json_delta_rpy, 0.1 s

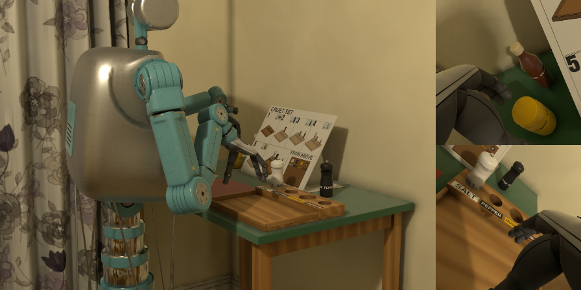R 348 -120 892, 0 0 -100, 100 0 0, 96, tips 15 -12 123, 21 106 124, 4 106 125. L 555 511 895, -1 0 -100, -74 -67 1, 71, tips 15 -4 125, 22 -90 126, 4 -90 125. Base. Camera -299 -1683 1294, 33 93 -17, 94 -34 -1

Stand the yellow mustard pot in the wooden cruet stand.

{"left": {"position": {"x": 8.8, "y": 3.4, "z": -7.5}, "rotation": {"roll": 0.1, "pitch": -0.3, "yaw": 0.0}}}
